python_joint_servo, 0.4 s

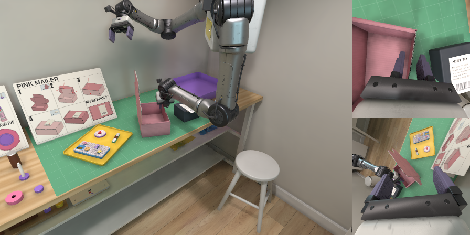R joints 51 39 -43 105 -87 80 -18, 515 -128 445, 1 70 -71, 94 -25 -23, 94. L joints -7 3 -42 104 17 -68 145, 290 -77 99, 15 -54 -83, -96 -28 0, 30. Torso joints 634. Base. Camera 205 1009 664, 1 -86 -51, -100 -3 3
right.servo_j([0.897, 0.683, -0.742, 1.841, -1.522, 1.392, -0.314])
right.gripper.move(0.094)
left.servo_j([-0.115, 0.056, -0.732, 1.807, 0.290, -1.187, 2.532])
left.gripper.move(0.030)
torso.move(0.634)
base.move(0.000, 0.000, 0.000)

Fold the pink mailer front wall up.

left.servo_j([-0.113, 0.045, -0.727, 1.714, 0.298, -1.106, 2.500])
